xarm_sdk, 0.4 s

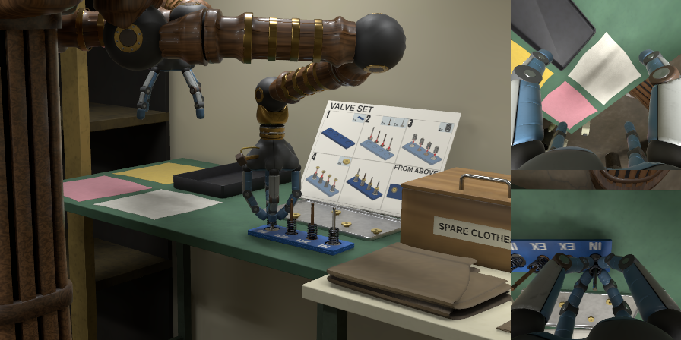R 502 -230 892, 0 0 -100, 71 70 -1, 19, tips 0 -20 179, 19 0 179, 0 19 179, -20 0 179. L 587 199 1094, 0 0 -100, 0 -100 0, 195, tips 0 110 179, 110 0 179, 0 -110 179, -110 0 179. Base. Camera -951 -1441 1377, 74 64 -20, 66 -75 0
right.set_servo_cartesian([502.2, -230.0, 892.3, -179.7, -0.1, 134.7])
right.set_gripper_position(82)
right.move_thumb(0.0, -19.6, 178.6)
right.move_index(18.7, 0.1, 178.7)
right.move_middle(-0.2, 18.8, 178.7)
right.move_ring(-19.9, -0.3, 178.6)
left.set_servo_cartesian([586.7, 198.9, 1094.4, 179.8, 0.0, -0.3])
left.set_gripper_position(850)
left.move_thumb(0.0, 109.7, 178.9)
left.move_index(109.8, 0.0, 178.8)
left.move_middle(0.0, -109.8, 178.8)
left.move_ring(-109.8, 0.0, 178.8)
base.move(0.0, 0.0, 0.0)

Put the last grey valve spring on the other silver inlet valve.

right.set_servo_cartesian([502.2, -230.9, 883.2, -179.7, 0.0, 134.7])
right.set_gripper_position(17)
right.move_thumb(0.0, -11.8, 174.7)
right.move_index(7.7, -0.5, 172.7)
right.move_middle(-0.9, 7.7, 173.4)
right.move_ring(-8.0, -0.2, 172.6)
left.set_servo_cartesian([586.5, 199.1, 1094.4, 179.8, 0.0, -0.3])
base.move(0.1, 0.1, 0.0)
